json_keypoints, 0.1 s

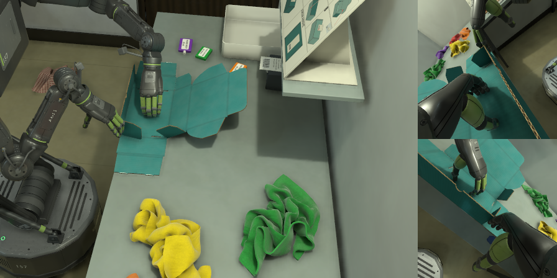R 374 -92 853, -13 -1 -99, 99 8 -13, 95, tips 15 -8 124, 20 104 125, 4 101 125, -13 102 122, -27 100 105. L 496 60 816, 1 -1 -100, -5 100 -1, 64, tips 12 -2 124, 21 -79 125, 4 -83 124, -12 -86 122, -27 -88 109. Base. Camera 746 -1184 2028, -2 68 -74, 100 7 4
{"right": {"points": [390.0, -90.3, 972.0, 317.2, -95.9, 860.7, 431.3, -87.2, 845.4], "thumb": [15.0, -7.8, 124.3], "index": [19.8, 104.2, 124.6], "middle": [4.3, 101.1, 125.5], "ring": [-12.7, 101.6, 121.8], "little": [-27.4, 100.0, 104.6]}, "left": {"points": [495.5, 61.0, 936.4, 494.3, 102.1, 816.0, 498.2, 17.8, 816.8], "thumb": [12.3, -1.6, 123.8], "index": [20.5, -78.7, 124.5], "middle": [3.9, -83.2, 124.5], "ring": [-12.5, -86.1, 121.7], "little": [-27.2, -88.3, 108.8]}, "base": [0.0, 0.0, 0.000]}

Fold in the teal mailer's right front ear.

{"right": {"points": [391.7, -85.2, 971.6, 319.3, -92.4, 860.1, 433.2, -80.6, 845.1], "thumb": [15.0, -7.8, 124.8], "index": [28.8, 113.2, 118.6], "middle": [4.3, 100.6, 125.5], "ring": [-12.2, 101.1, 121.4], "little": [-27.7, 101.3, 103.9]}, "left": {"points": [492.2, 60.0, 922.4, 490.0, 94.9, 802.3, 493.2, 24.3, 802.6], "thumb": [15.2, -9.8, 124.0], "index": [21.3, -86.1, 125.2], "middle": [4.0, -84.6, 125.7], "ring": [-12.4, -86.3, 121.7], "little": [-27.1, -88.4, 108.8]}}
